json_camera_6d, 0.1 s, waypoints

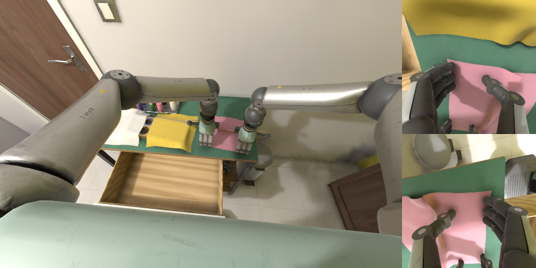R 209 54 772, 0 57 82, -20 81 -56, 51, tips 0 -35 144, 23 34 146, 0 34 146, -23 34 146. L 31 20 795, 1 57 82, 16 -81 56, 50, tips 0 34 145, 23 -34 146, 0 -34 146, -23 -33 146. Base. Head 5 56. Camera 1490, 0 -56 -83
{"right": {"position": [0.209, 0.054, 0.772], "rotation": [0.979, 0.168, -0.112, -0.202, 0.807, -0.556], "gripper": 0.051, "thumb": [0.000, -0.035, 0.144], "index": [0.023, 0.034, 0.146], "middle": [0.000, 0.034, 0.146], "ring": [-0.023, 0.034, 0.146]}, "left": {"position": [0.031, 0.020, 0.795], "rotation": [-0.987, -0.127, 0.095, 0.159, -0.813, 0.560], "gripper": 0.050, "thumb": [0.000, 0.034, 0.145], "index": [0.023, -0.034, 0.146], "middle": [0.000, -0.034, 0.146], "ring": [-0.023, -0.033, 0.146]}, "base": [0.000, 0.000, 0.000], "head": [0.088, 0.977]}

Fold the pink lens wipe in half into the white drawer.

{"right": {"position": [0.209, 0.052, 0.776], "rotation": [0.980, 0.167, -0.112, -0.201, 0.810, -0.551], "gripper": 0.012, "thumb": [0.000, -0.009, 0.137], "index": [0.023, 0.019, 0.143], "middle": [0.000, 0.018, 0.143], "ring": [-0.023, 0.019, 0.143]}, "left": {"position": [0.032, 0.018, 0.799], "rotation": [-0.989, -0.120, 0.090, 0.150, -0.820, 0.552], "gripper": 0.014, "thumb": [0.000, 0.010, 0.138], "index": [0.023, -0.020, 0.144], "middle": [0.000, -0.019, 0.144], "ring": [-0.023, -0.019, 0.144]}, "base": [0.000, 0.001, 0.000], "head": [0.079, 0.975]}
